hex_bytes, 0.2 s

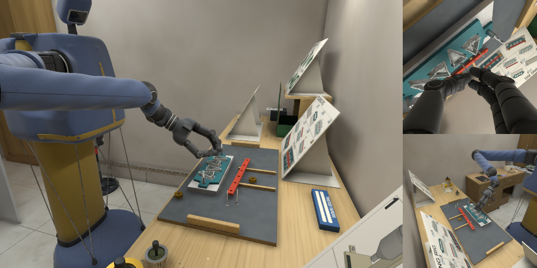R 47 325 797, 83 56 -6, 47 -64 61, 0, tips 0 -8 175, 15 7 177, -15 7 177. Base. Camera 428, 0 31 95, 100 2 0

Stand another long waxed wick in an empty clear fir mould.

8547948397D17D57FAFFF800800800800800800800800800800800800
